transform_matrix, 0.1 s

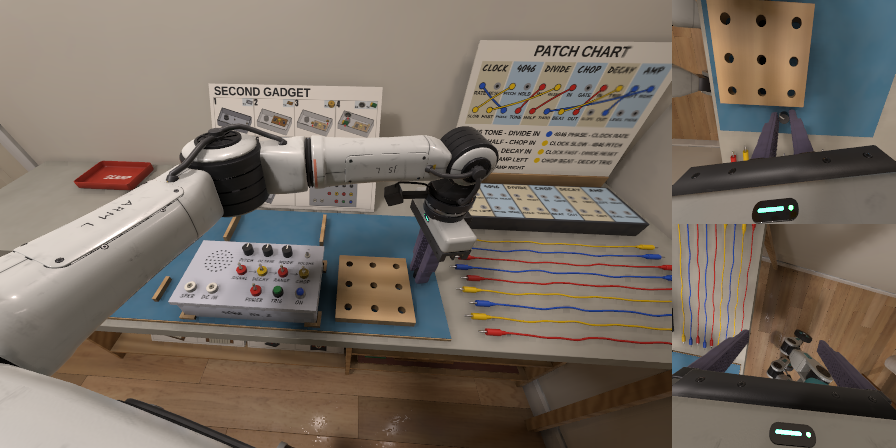R 300 -386 254, 0 0 -100, -94 -33 0, 128. L 488 -46 27, 0 0 -100, 91 42 0, 20. Base. Camera 148 24 459, 68 21 -70, 30 -95 0
right matrix: 0.327 -0.945 -0.001 0.300 -0.945 -0.327 0.001 -0.386 -0.001 0.000 -1.000 0.254; gripper: 0.128
left matrix: -0.424 0.905 -0.002 0.488 0.905 0.424 0.001 -0.046 0.001 -0.001 -1.000 0.027; gripper: 0.020
base: 0.000 0.000 0.000

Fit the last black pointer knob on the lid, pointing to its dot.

left matrix: -0.424 0.905 -0.002 0.488 0.905 0.424 0.001 -0.046 0.002 -0.002 -1.000 0.027; gripper: 0.000
